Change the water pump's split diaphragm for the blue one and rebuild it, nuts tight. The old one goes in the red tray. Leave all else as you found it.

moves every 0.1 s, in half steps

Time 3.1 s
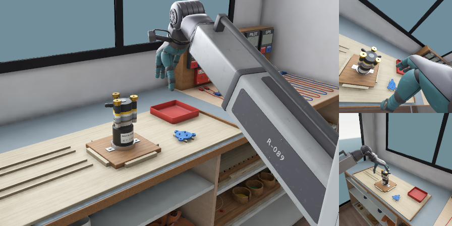C522 R498573499499600500467500594093t515490622i521603619m504605623r487605619l472601598e522532454

R501500502
hold
R501502502
Re500500500
hold
Re503498500
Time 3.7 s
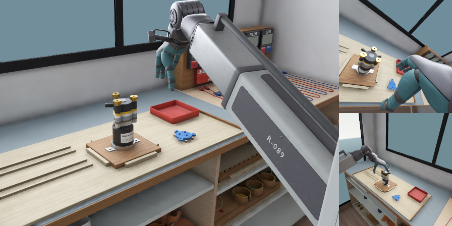C522 R498573499499600500467500594093t515490622i521603619m504605623r487605619l472601598e522532454

Re502498499
Re500494500
R501502502e502496499
Re500496497
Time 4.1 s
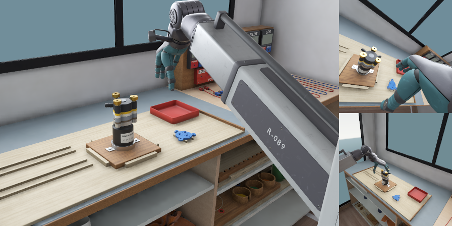C522 R498573498499600500467500594093t515490622i521603619m504605623r487605619l472601598e522531453

Re500496497
Re502496499
Re502494499
Re502494499
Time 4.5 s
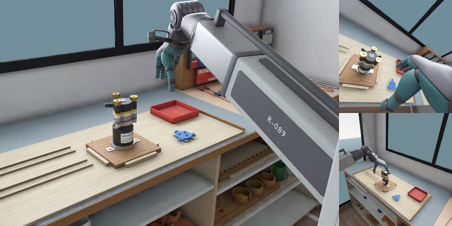C522 R498573498499600500467500594093t515490622i521603619m504605623r487605619l472601598e523531453

Re502494499
Re502494499
Re502494499
Re502494499
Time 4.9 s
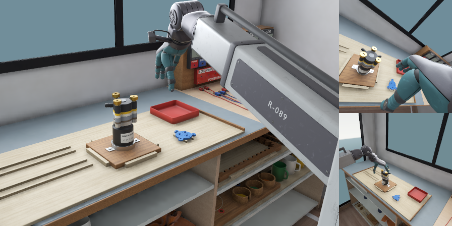C522 R498573498499600500467500594093t515490622i521603619m504605623r487605619l472601598e523529453

Re502494499
Re502494499
Re500494500
Re500494500
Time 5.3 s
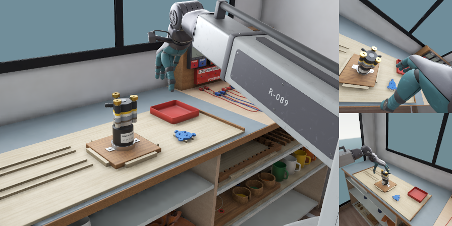C522 R498573498499600500467500594093t515490622i521603619m504605623r487605619l472601598e523528452

Re500492500
Re500492500
Re500494500
Re500496500
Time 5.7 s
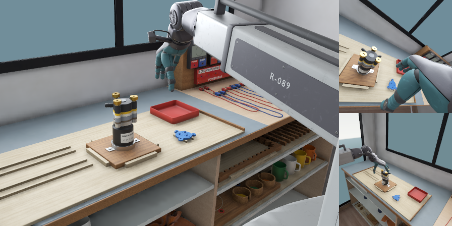C522 R498573498499600500467500594093t515490622i521603619m504605623r487605619l472601598e523526452

Re500496500
R501498502
Re500496500
Re498498501
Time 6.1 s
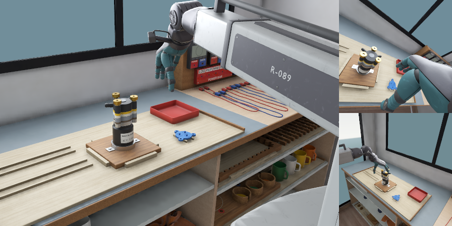C522 R498573498499600500467500594093t515490622i521603619m504605623r487605619l472601598e523526452

hold
hold
hold
hold
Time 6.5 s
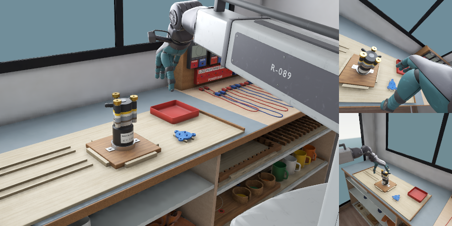C522 R498573498499600500467500594093t515490622i521603619m504605623r487605619l472601598e523525452

B502499500
B509495500
B520488500
B532481500
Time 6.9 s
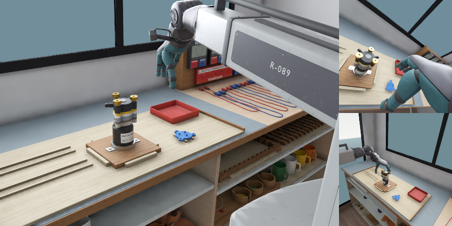C522 R499573504499600501467499594093t515490622i521603619m504605623r487605619l472601598e524525456

B542475499
B549471499
B553469499
B554469500
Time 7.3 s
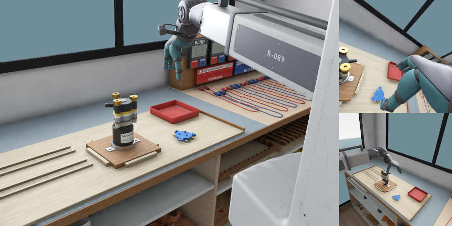C522 R505573529499600500467500594093t515490622i521603619m504605623r487605619l472601598e529525479

R500498500 B553470500
B548472499
B540476499
B530482500
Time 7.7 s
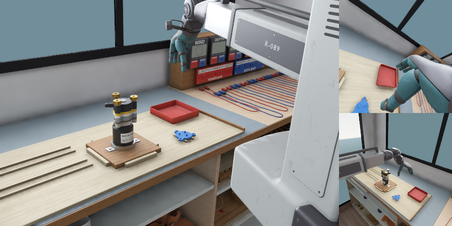C522 R509573551499600500467500594093t515490622i521603619m504605623r487605619l472601598e533525502

B519489500
hold
hold
hold
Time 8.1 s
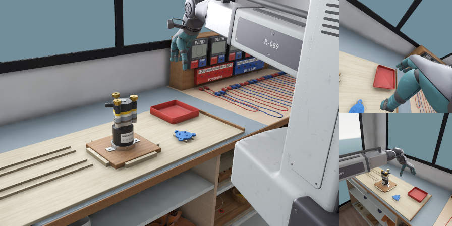C522 R510573554499600500467500594093t515490622i521603619m504605623r487605619l472601598e534525507

hold
hold
hold
Rr500497501
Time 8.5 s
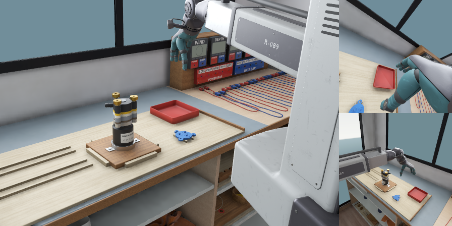C522 R510573554499600500467500594093t515490622i521603619m504605623r487605619l472601598e534525507

Ri501500500m501500500r500478503l501490505
Ri502500500m502500500r501450493l503466506
Rr503434467l507442491
Rr503451460l508445473
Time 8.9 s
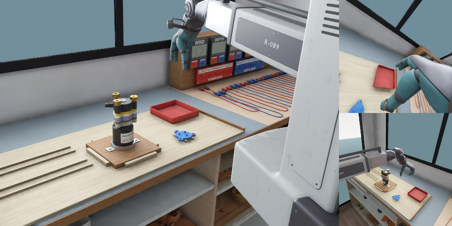C522 R510573554499600500467500594093t515490622i523603619m506605623r489544604l477556601e534525507

Ri501500500r502478468l506464467
Rr501495484
Rr501498494
R500500500t500503500i500498501m500498500r501497496l502499496
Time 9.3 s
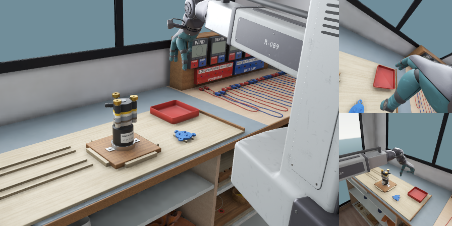C522 R510573554499600500467500594093t515490622i524603619m506605623r491533580l481532572e534525507

R496500498500502500500t500506500i500495502m500494500
R488502494500506500500t500509500i500492502m500491500r500499498
R478502486500512500500t500510500i500491503m500489500
R466502477500520500500t500511500i500491502m500489500
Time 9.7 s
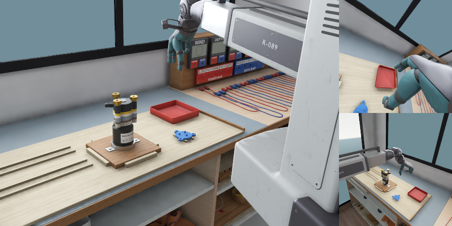C522 R506573551499600500473500596079t515500622i524594622m506595623r491531578l482532570e531526505

R454504467500532500500t500511500i500493502m500489500
R441506459500544500500t500511500i500492501m501489500
R433506455500556500500t500508500i500491500m501489500
R430506452500564500500t500506500i500489500m500489500
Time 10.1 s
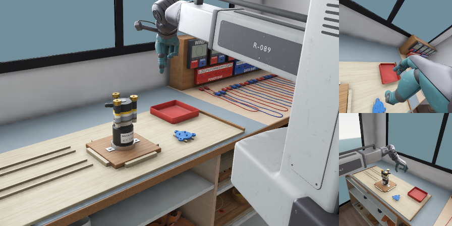C522 R494575542499600500508500600055t515512622i524583623m507581623r491531578l482532570e514526497

R430506452500568500500t500505500i500489500m500489500
R432508453500570500500t500505500i500489500m500495500
R432508453500572500500t500506500i500495500m500495500
R432508453500570500500t500507500i500496500
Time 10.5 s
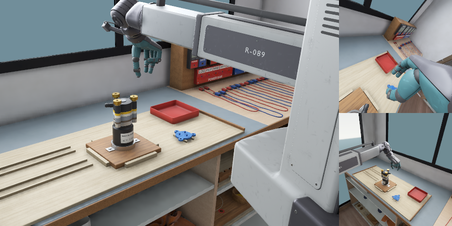C522 R479577531500600501556499583039t515519622i524573623m506572623r491531578l482532570e489528491

R429508453498568501500t500498500
R429512453497564500500t501516495i499488498m500489497r500499497l501500498
R433514455497556500500t500501500i500499500m500499500r500500499l500500501
R441514459497546500500t500503500i500499500m500499500
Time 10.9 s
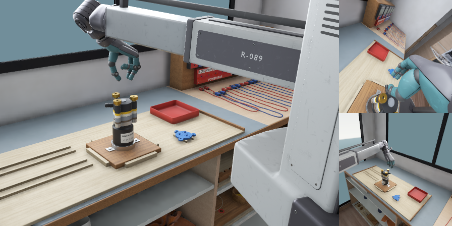C522 R464579521500600501586499551025t516526621i523567622m506566622r491531577l482532570e465530490

R455512468498534501500t499497502i501505501m500505501r500500501
R468512479497522502500
R482512488497512502500i500502500
R491510494497506500500
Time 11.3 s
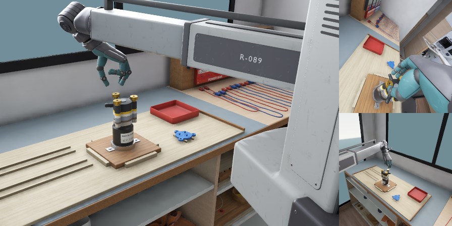C522 R458582517500600500593500538030t515525622i524570623m506570623r491531579l482532571e455532489

hold
hold
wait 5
R502500503
hold
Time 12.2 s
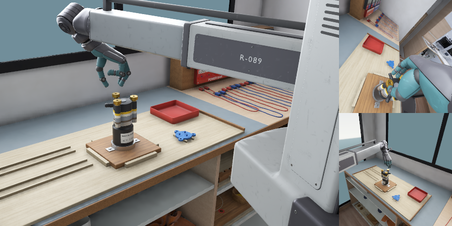C522 R458582517500600500593500538031t515525622i524570623m506570623r491531579l482532571e454532490

hold
R508510501t500501500
R512520499i500499500
R510526500
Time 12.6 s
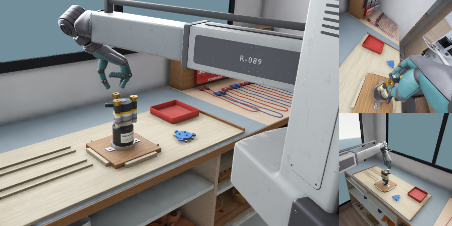C522 R459584516500600500593500538030t515525622i524570623m506570623r491531579l482532571e456534490

R504526502
R501522502
R501518502
R501514502
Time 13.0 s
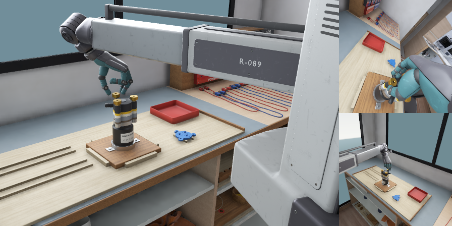C522 R460589516500600500593500538029t515525622i524570623m506570623r491531579l482532571e456538489

R501510502
hold
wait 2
Rt500504500i500497500m500497500
R500500500t500506500i500496500m500496500
